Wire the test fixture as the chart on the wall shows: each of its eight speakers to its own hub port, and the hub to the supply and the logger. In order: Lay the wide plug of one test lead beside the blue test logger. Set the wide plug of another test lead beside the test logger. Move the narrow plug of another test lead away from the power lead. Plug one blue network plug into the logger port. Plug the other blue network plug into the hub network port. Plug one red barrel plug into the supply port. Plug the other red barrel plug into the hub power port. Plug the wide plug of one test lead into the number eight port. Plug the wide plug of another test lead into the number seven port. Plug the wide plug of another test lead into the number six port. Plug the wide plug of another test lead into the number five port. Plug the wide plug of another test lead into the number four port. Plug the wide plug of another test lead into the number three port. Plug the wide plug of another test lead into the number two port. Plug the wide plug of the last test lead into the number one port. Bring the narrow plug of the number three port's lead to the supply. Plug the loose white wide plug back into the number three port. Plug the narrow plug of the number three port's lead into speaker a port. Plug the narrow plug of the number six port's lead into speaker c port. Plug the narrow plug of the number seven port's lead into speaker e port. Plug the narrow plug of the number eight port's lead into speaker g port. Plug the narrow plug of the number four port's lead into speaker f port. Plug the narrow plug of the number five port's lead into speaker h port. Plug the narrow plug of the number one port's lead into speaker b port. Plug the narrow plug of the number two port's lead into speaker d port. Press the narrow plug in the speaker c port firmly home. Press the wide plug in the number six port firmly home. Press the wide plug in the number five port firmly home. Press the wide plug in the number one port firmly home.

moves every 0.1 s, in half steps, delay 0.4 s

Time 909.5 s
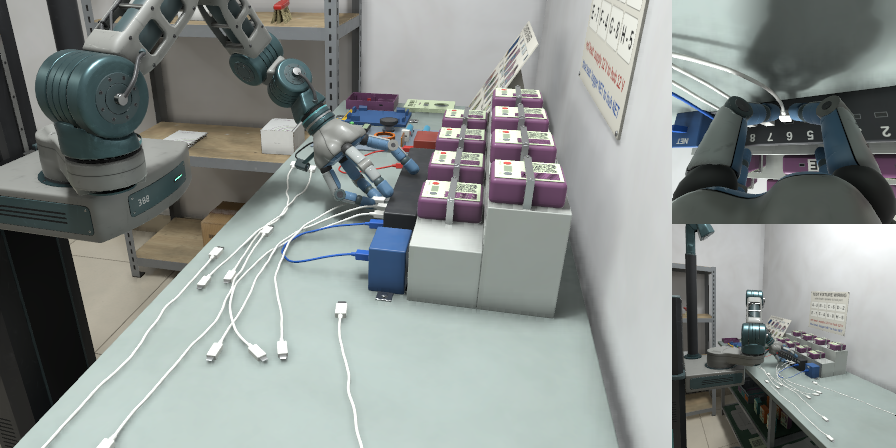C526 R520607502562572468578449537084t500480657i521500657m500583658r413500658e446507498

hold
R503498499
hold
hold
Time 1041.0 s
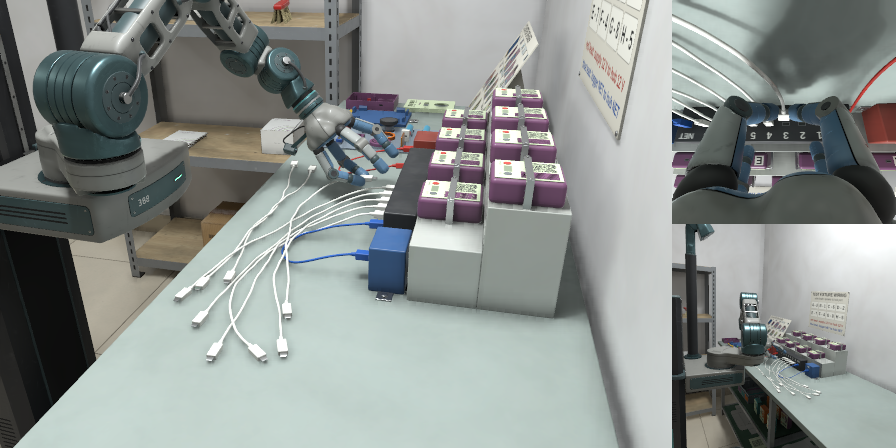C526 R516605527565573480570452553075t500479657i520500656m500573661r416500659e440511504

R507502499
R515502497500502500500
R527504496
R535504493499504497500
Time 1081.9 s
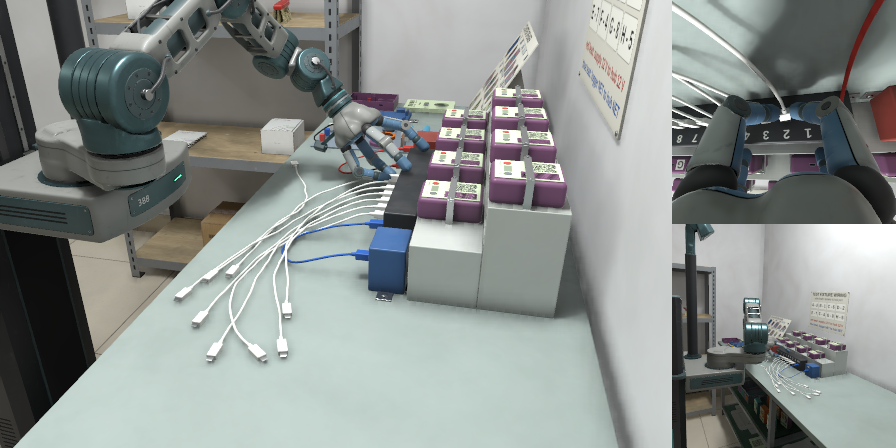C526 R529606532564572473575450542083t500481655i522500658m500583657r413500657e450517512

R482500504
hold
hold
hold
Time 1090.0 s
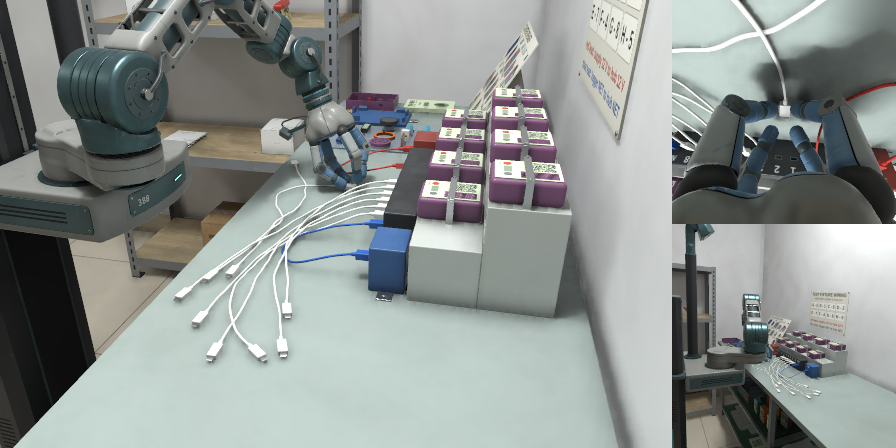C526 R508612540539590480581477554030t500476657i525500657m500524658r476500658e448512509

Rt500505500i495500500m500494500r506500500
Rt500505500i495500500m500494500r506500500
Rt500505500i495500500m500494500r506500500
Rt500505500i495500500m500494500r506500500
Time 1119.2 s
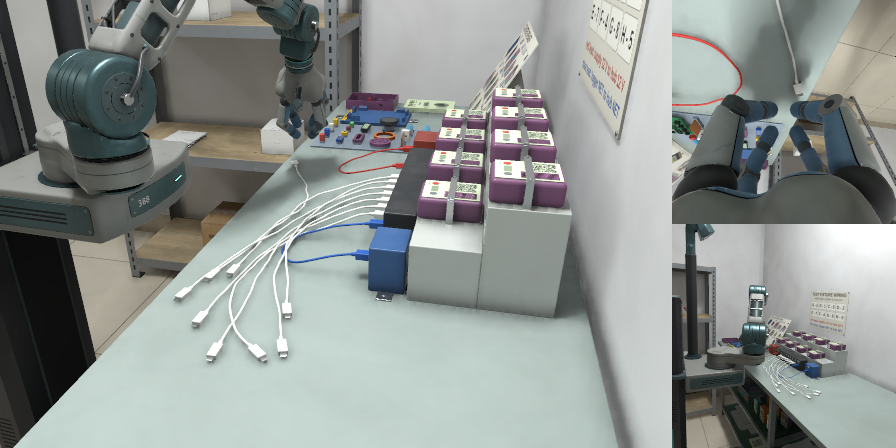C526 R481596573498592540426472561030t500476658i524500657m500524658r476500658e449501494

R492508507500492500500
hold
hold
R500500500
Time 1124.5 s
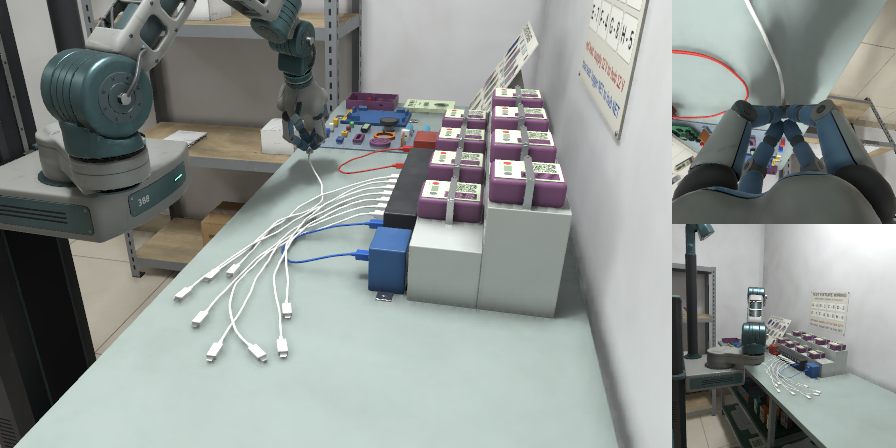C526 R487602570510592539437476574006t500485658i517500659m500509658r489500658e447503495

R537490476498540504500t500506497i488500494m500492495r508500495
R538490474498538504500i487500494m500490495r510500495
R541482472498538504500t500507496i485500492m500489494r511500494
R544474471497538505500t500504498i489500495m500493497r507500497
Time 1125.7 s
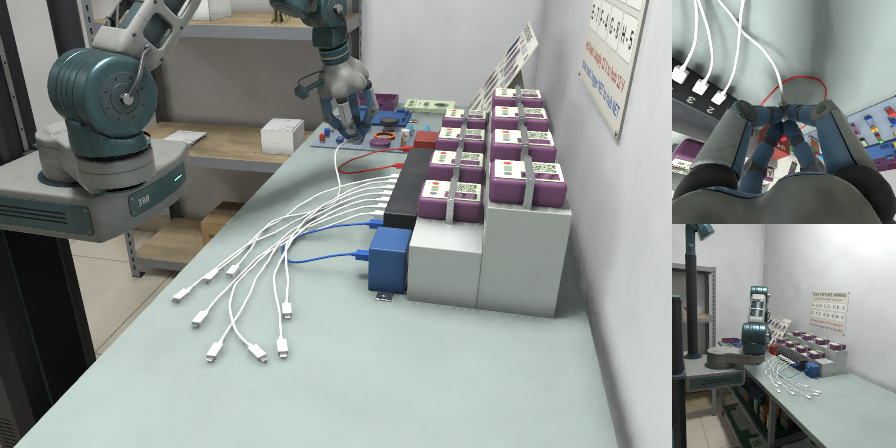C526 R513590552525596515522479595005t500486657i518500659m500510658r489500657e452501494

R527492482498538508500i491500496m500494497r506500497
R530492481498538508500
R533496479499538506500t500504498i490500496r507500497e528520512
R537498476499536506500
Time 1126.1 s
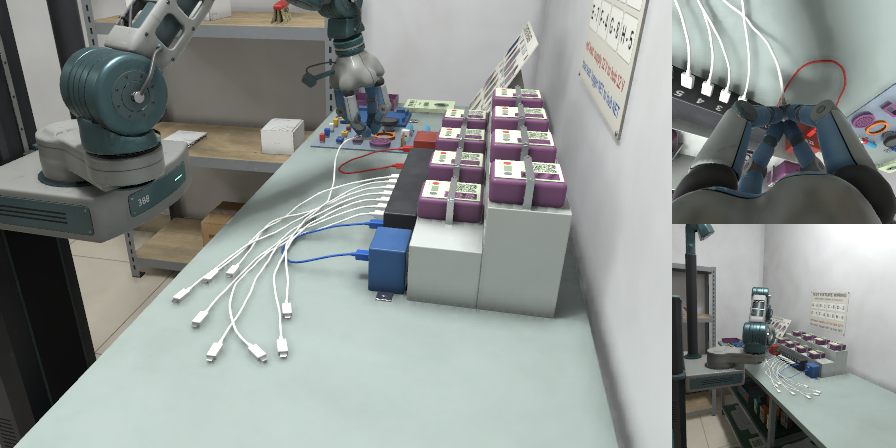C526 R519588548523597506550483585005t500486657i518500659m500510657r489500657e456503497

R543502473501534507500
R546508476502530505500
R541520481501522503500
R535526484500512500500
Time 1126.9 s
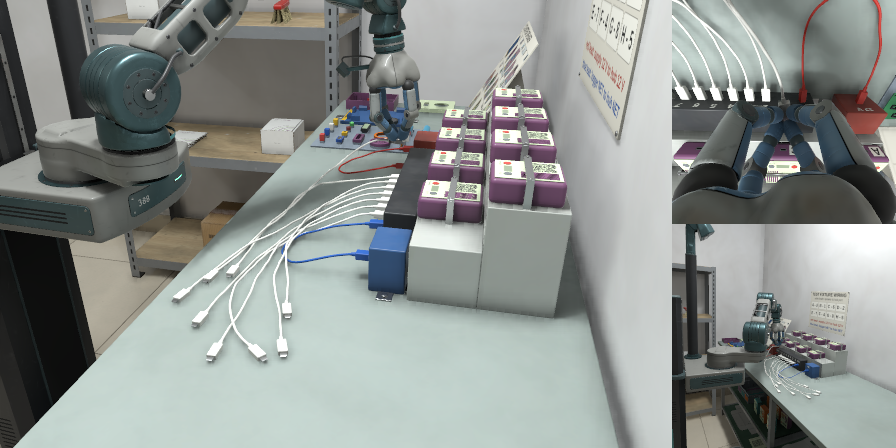C526 R535589539514599496585490552005t500486657i517500659m500510658r489500658e469511500

R500508500
R500508500
Rt500505498i489500495m500492496r508500496
Rt500506497i488500494m500491495r509500495
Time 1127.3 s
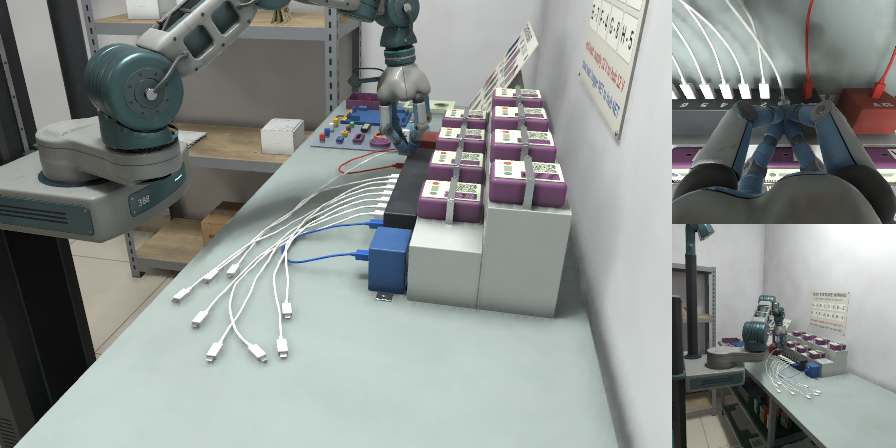C526 R538594538514599496585490552005t500486657i518500659m500510658r489500658e471513501

Rt500507496i486500493m500490494r511500494
Rt500508496m500489494r512500494
Rt500497500i502500500m500488494
hold
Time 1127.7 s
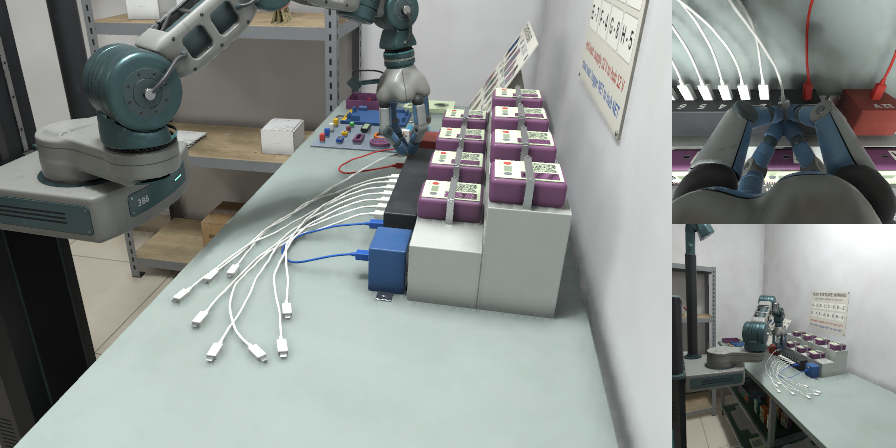C526 R538594538514599497585490552005t500485658i517500659m500510658r489500658e471513501

Rt500497500
Rt500497499i502500500r512500493
Rt500497499
Rt500497499i502500500
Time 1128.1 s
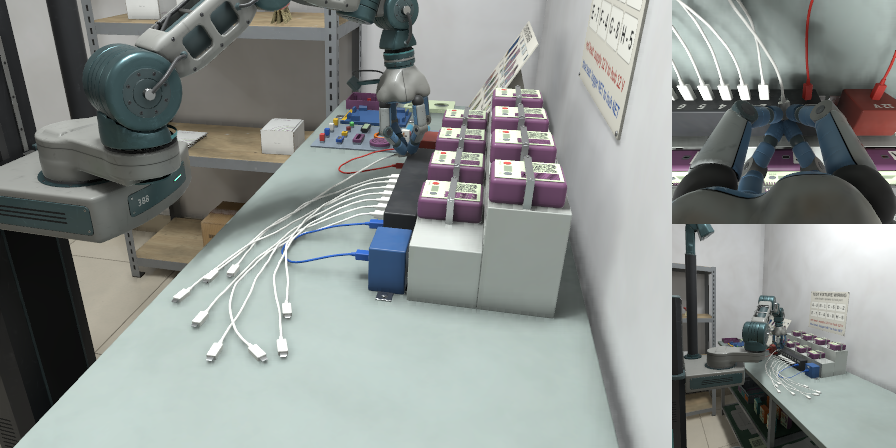C526 R538595538514599497585490552006t500484657i517500659m500509657r490500658e471513501

Rt500497500i502500500
Rt500496500
Rt500495501i502500500
Rt500495500i503500500
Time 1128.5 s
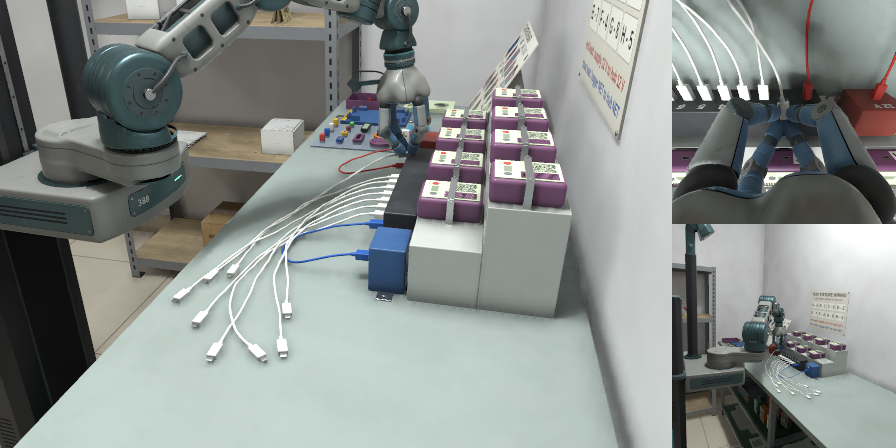C526 R538595538514599497585490552009t500481657i517500658m500509657r490500657e471513501

Rt500495501
Ri504500501
Ri506500502
Rt500499500
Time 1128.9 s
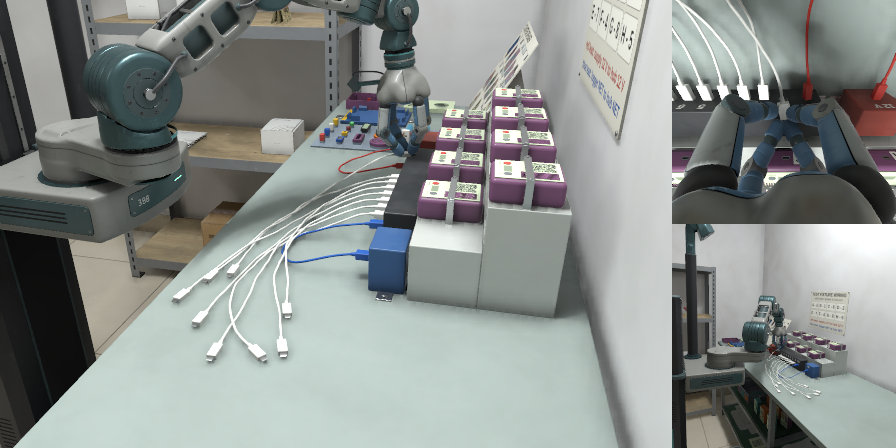C526 R538595538514599497585490552015t500475657i518500657m500509657r490500657e471513501

Ri505500502
Ri502500500
Rt500501500i502500500
Ri502500499
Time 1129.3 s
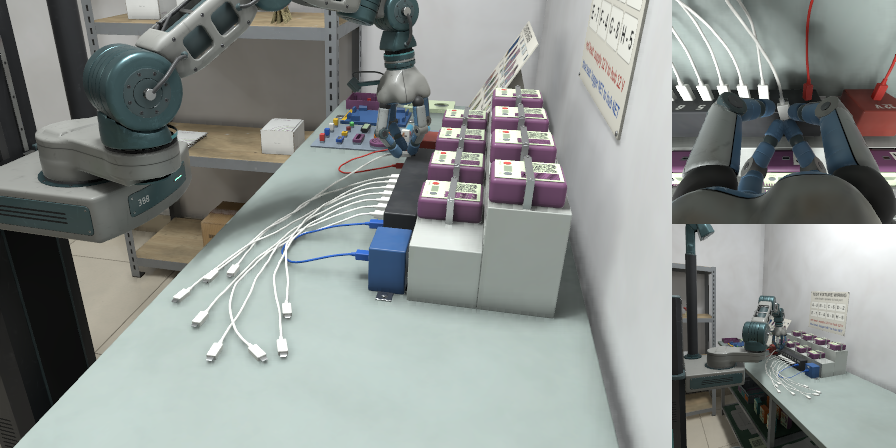C526 R538595538514599497585490552019t500471658i523500658m500509657r490500657e471513501

hold
Ri502500499
Ri502500499
hold
Ri502500499
Ri503500500
Ri504500500
hold
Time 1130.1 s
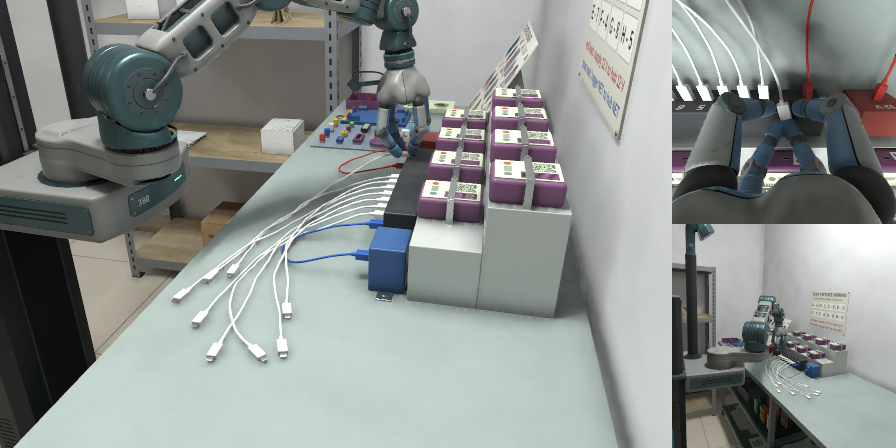C526 R538595538514599497585490552018t500472657i528500657m500509657r490500657e471513501

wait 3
R500502500498500495500
R497502501497500489500
R495504502495500479500
R493506501492500471500
R491506500490500466500
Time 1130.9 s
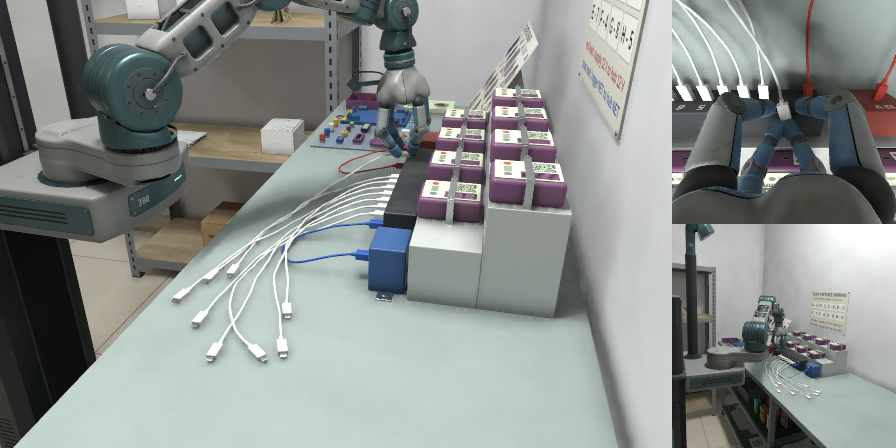C526 R538595538516599496585489552018t500472657i532500657m500509657r490500657e471513501

R491506500491500464500
R493508501491500464500e457506514
R493506501490500468500
R495506502492502476500
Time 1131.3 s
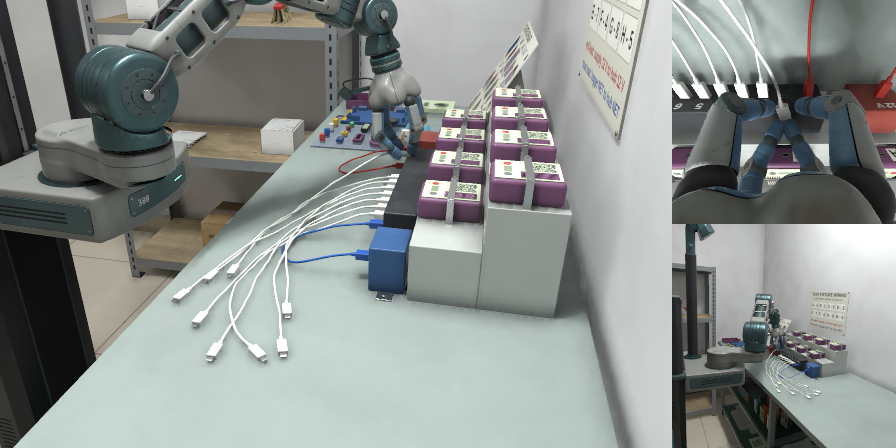C526 R537596538534594492581475553018t500472657i533500657m500509657r490500657e463510502

R497504501495502484500
R498502499497500492500
hold
hold
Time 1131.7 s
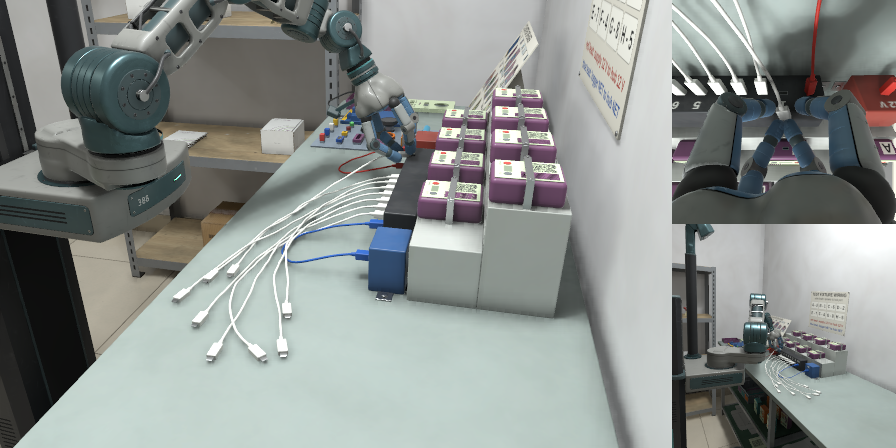C526 R536596538554583487574460554018t500472657i533500657m500509657r490500657e456511505

Rt500505500i496500500m500496500r505500500
hold
Rt500503500i496500500m500499499r501500499
Rt500498500i496500500
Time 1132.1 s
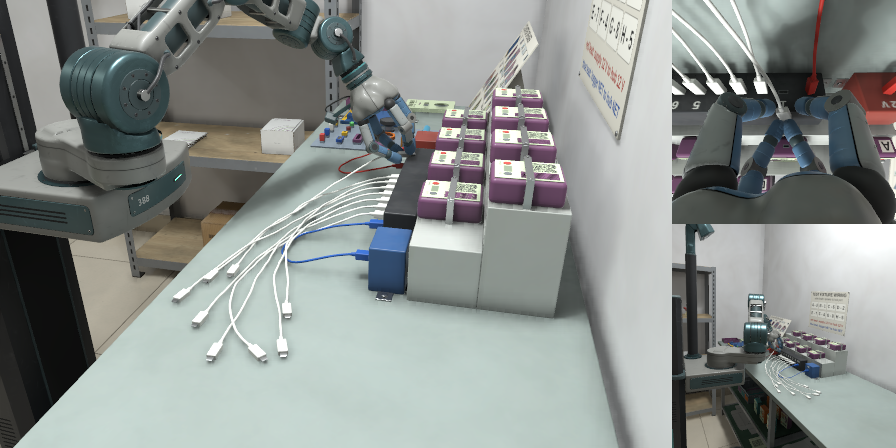C526 R536596538557581486573458555018t500472657i533500657m500509657r490500657e455512506

Rt500498500i496500500
Ri496500501
Ri496500500m500498499r502500499
Ri495500500
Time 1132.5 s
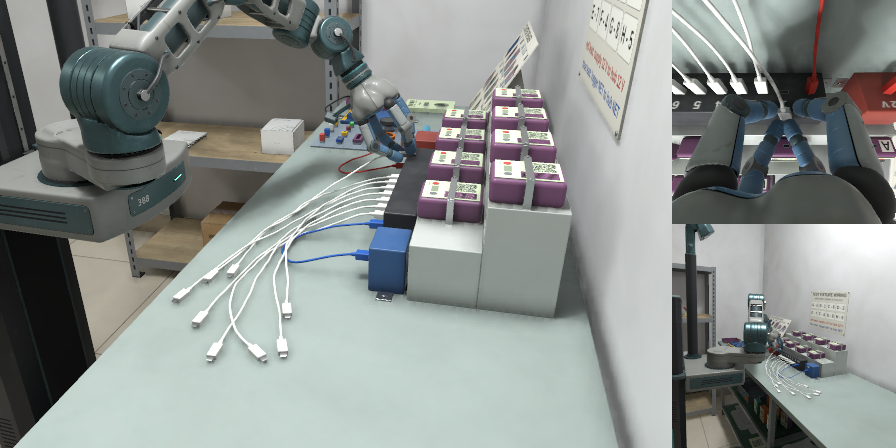C526 R536596538557581486573458555017t500475658i528500657m500511659r488500659e455512506

R496498503i495500500
R489496503i495500500
R482494504t500508497i489500495m500487493r513500493
R480492503t500515493i481500489m500478486r522500486
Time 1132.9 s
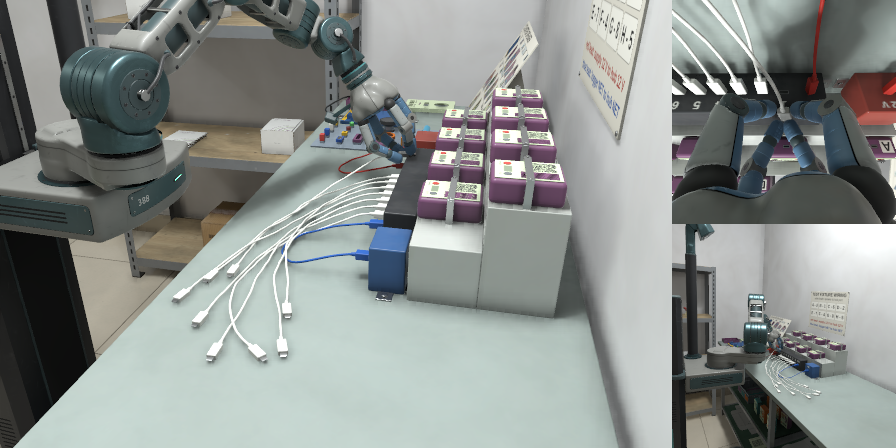C526 R536596538557581486573458555018t500474658i524500657m500511658r488500658e455512506

R479492505i483500490m500479487r521500487
R482494504t500514493i482500489m500477485r523500485
R487498504
R493500501r522500486
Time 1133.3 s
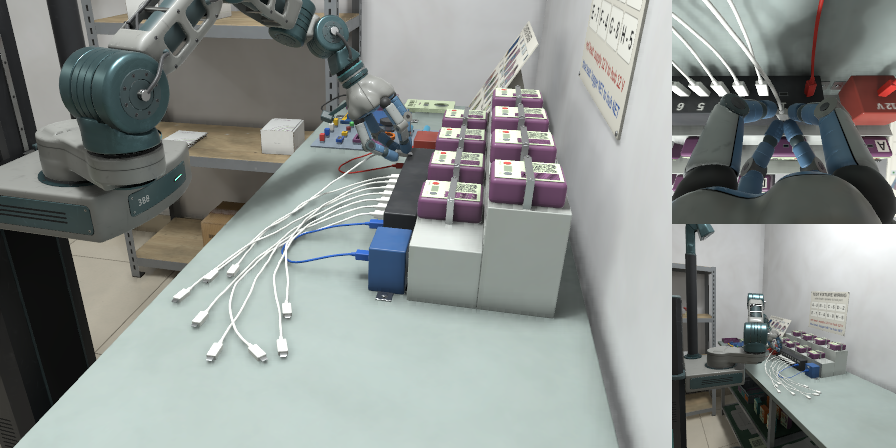C526 R534596539557581486573459555015t500475657i519500657m500509658r490500657e453511506

Ri483500490
hold
hold
Rt500512495m500505500r495500500
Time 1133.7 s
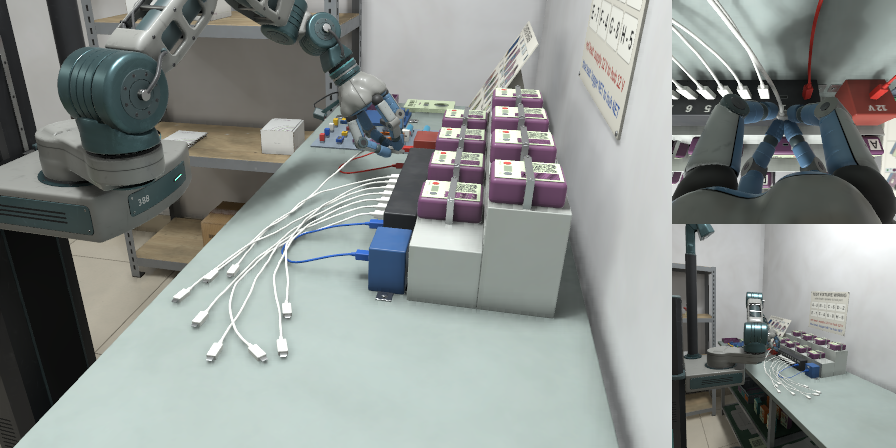C526 R530595540557581486573458555013t500477656i518500656m500509657r491500657e451509506

hold
Rm500513505r487500505
Rm500513505r487500505
Rt500513495i484500491m500513504r487500504
Rm500514504r487500504
Rm500514503r486500503
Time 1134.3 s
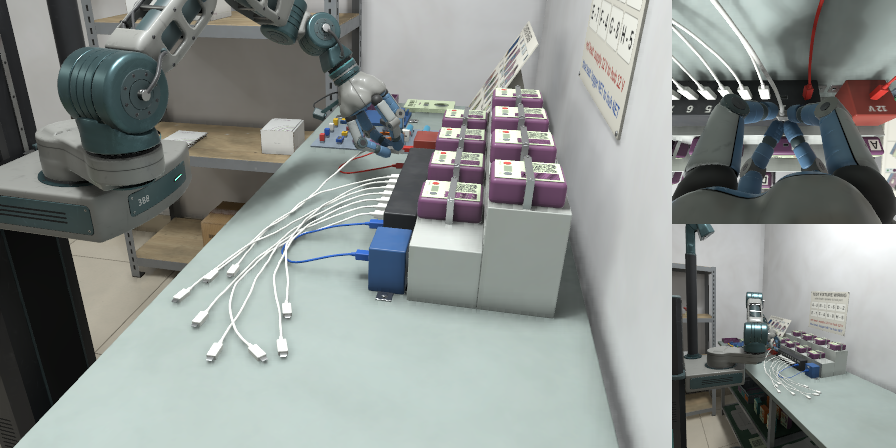C526 R530595540557581486573459555017t500476656i517500655m500513657r486500657e451509506

Ri485500492m500514503r486500503
Rm500514502r486500502
Rt500514494m500514502r486500502
Rm500514501r486500501
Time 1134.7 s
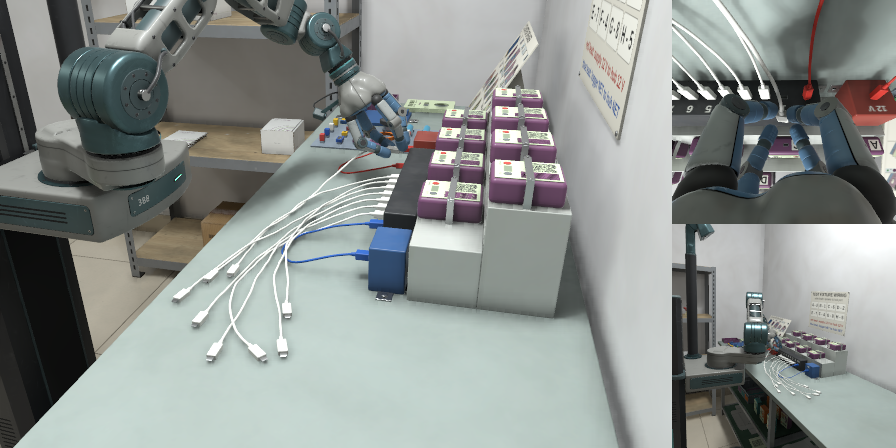C526 R530595540557581486573459555034t500476657i517500655m500530663r470500663e451509506

hold
R497500501
R490500502
R482502504501500498500
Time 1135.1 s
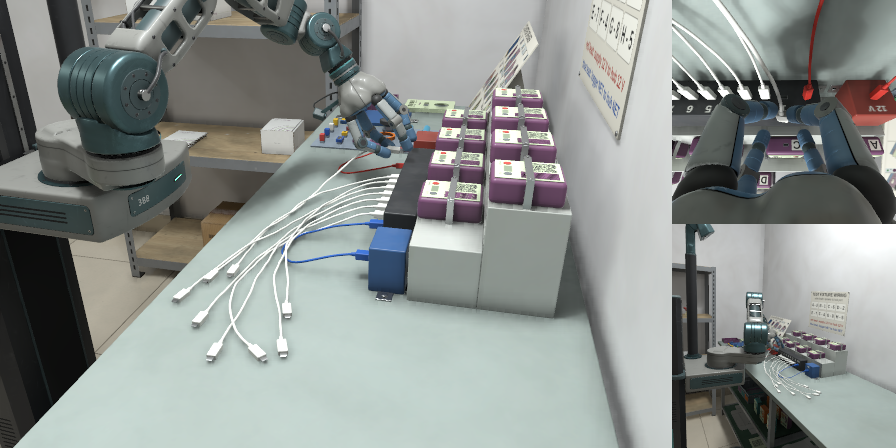C526 R530595540557581486573459555051t500476657i517500655m500546666r453500666e451509506

R471512508500502496500
R464522509497504492500
R464536509497504489500
R472544506496506487500
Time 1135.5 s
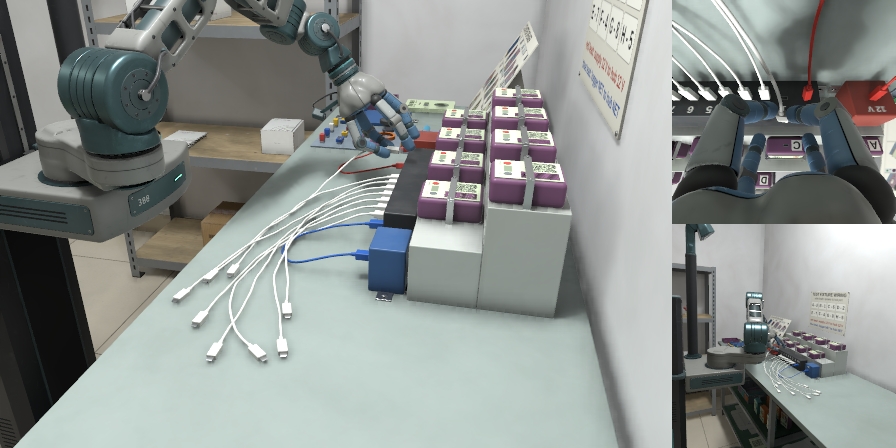C526 R529595540557581486573458555058t500476657i517500655m500553666r446500666e450509506

R483538503496506487500
R489526503497504492500
R493512501
R498504499499500497500
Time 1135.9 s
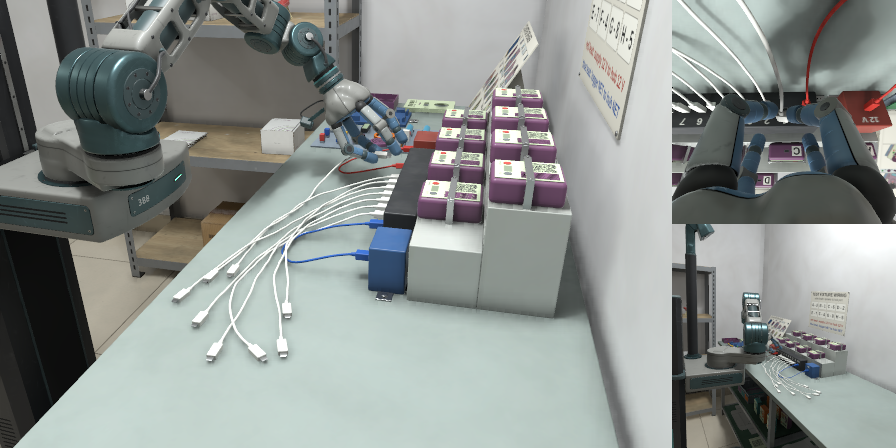C526 R522600542562577483571454553059t500476657i517500655m500554666r446500666e446513511

R500502500
R499500502500500500500
hold
Rm500505498r495500498
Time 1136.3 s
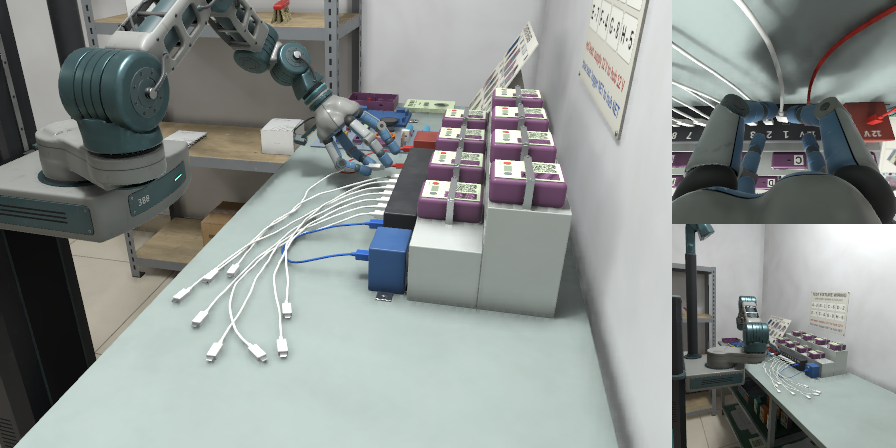C526 R520605542565573480570451552059t500476657i517500655m500554666r446500666e445516514

Rr494500498
Rm500505498r492500498
Rm500505498r490500498
Rm500506498r489500498
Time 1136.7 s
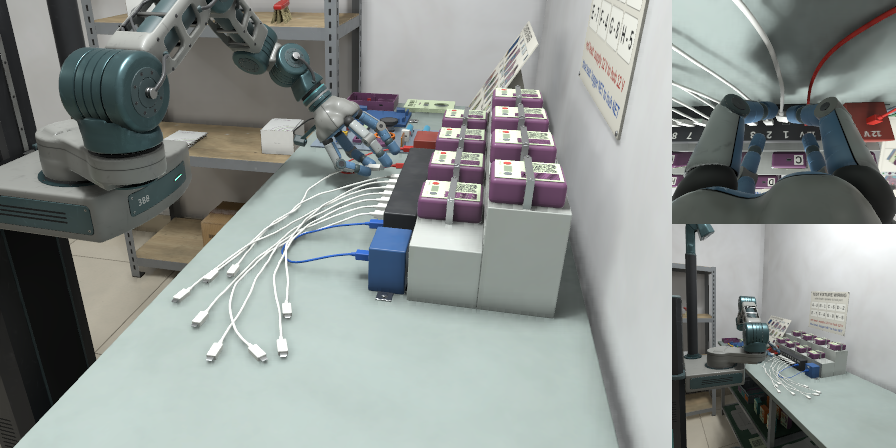C526 R520605542566573480570451552059t500476657i517500655m500554666r446500666e445516514

Rm500507498r489500498
Rm500508498r489500498
hold
hold
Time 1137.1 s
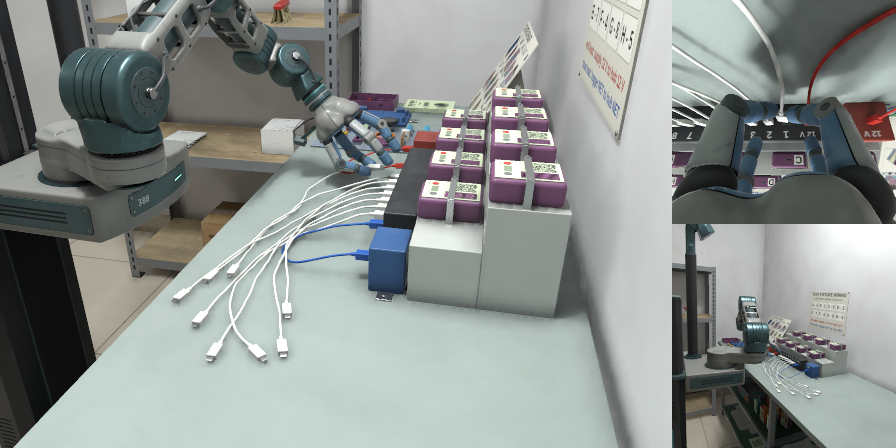C526 R520605542566573480570451552064t500476657i517500655m500559664r437500664e445516514

hold
Rm500510498r492500497
Rr492500497
Rm500509497r492500497
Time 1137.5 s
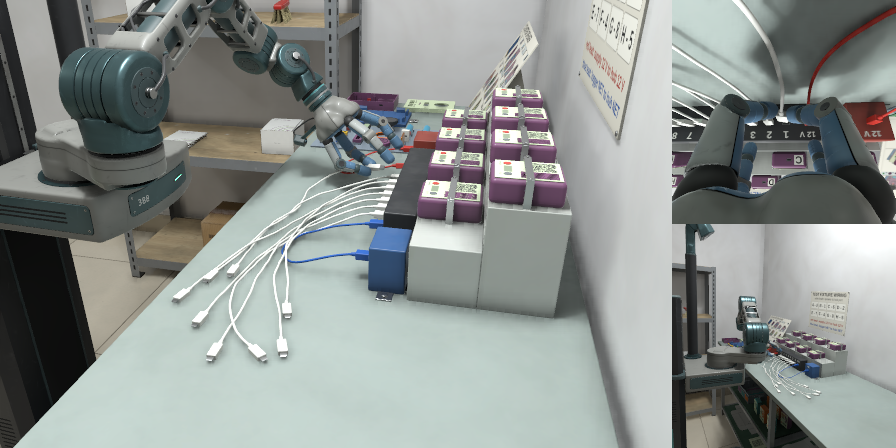C526 R520605542566573480570451552073t500476657i517500655m500568662r425500662e445516514

Rm500508497r495500498
hold
Rm500503499
hold
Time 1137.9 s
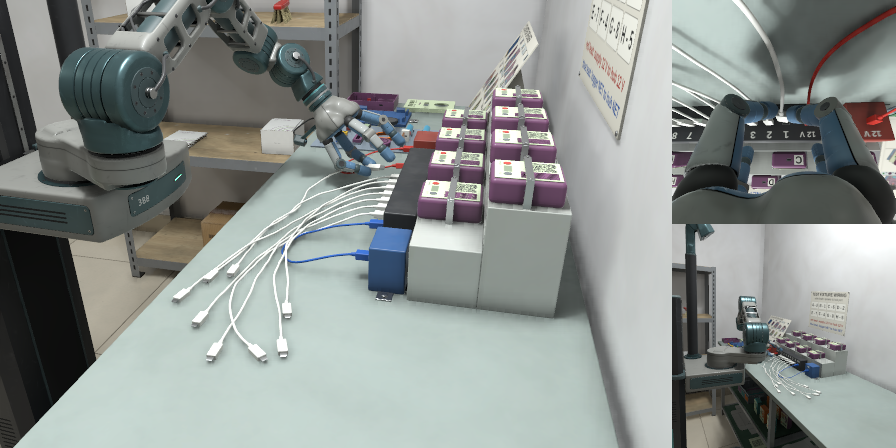C526 R520605542566573480570451552083t500476657i517500655m500578660r416500659e445516514

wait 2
R507502499497502501500
R516504499492506503500
R527506500485512503500
R536508500482514504500
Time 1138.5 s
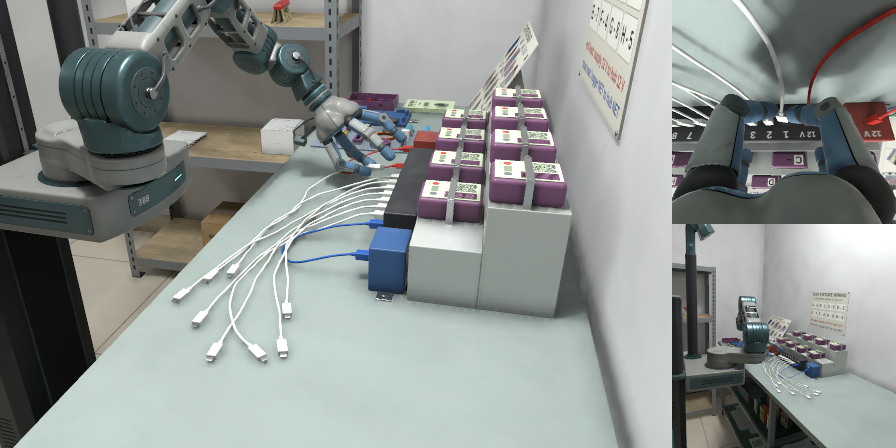C526 R520605542566573480570451552087t500476657i517500655m500583658r413500658e445516514

R534506499484514505500
R529504497487512504500
R519504498i490500495
R513506497m500497501e510514507
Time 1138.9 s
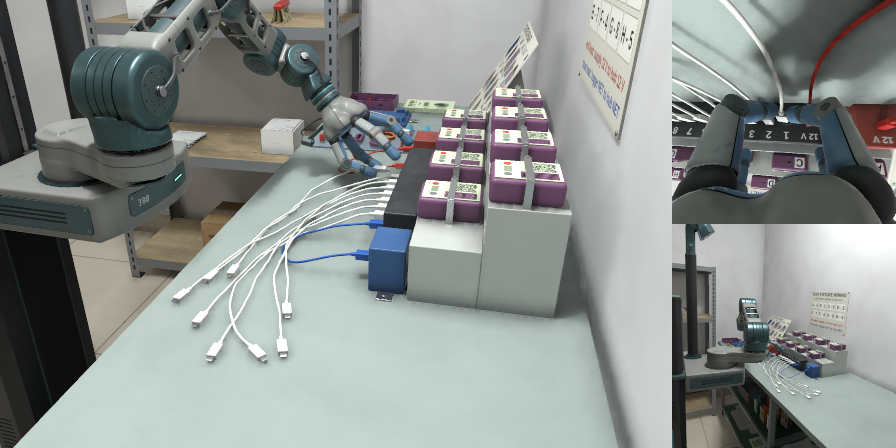C526 R525606542562572469575458551087t500476657i517500655m500583658r413500658e451520521

Rm500494502e504512500
Ri488500494m500492502
Rm500490503
Ri491500496m500488503
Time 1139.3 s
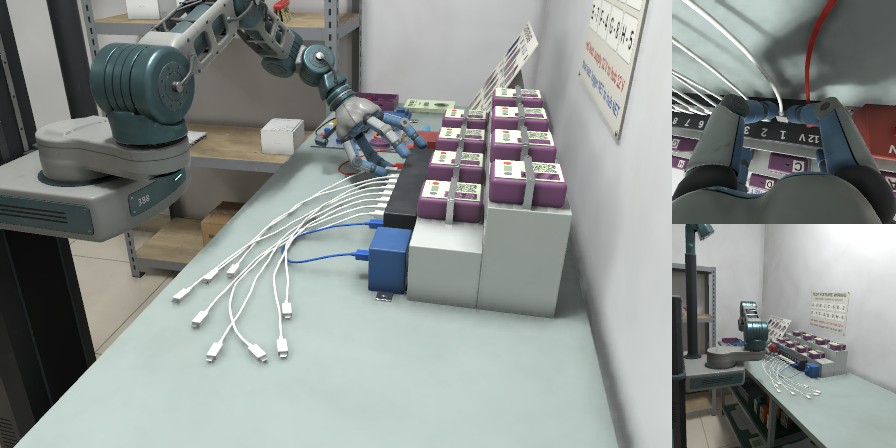C526 R529606542559571462578462549090t500476657i517500655m500585657r413500658e455523526

hold
R503506495
R505506494
R506506492
